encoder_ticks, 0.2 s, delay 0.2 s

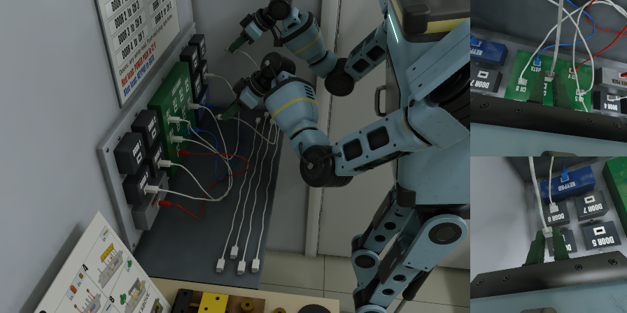R joints 35 18 5 117 15 -98 7, 529 -365 1084, 73 -7 -68, 9 100 0, 15. L joints 47 -12 -53 88 -12 -94 52, 505 -87 997, 71 0 -71, 0 100 1, 15. Torso joints 517. Base. Camera 264 961 1630, 17 -79 -59, -98 -17 -5
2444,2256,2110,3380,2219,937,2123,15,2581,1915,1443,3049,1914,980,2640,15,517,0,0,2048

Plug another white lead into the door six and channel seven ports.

2527,2257,2081,3249,2257,968,2078,0,2660,1888,1503,2870,1952,1100,2613,0,517,0,0,2048
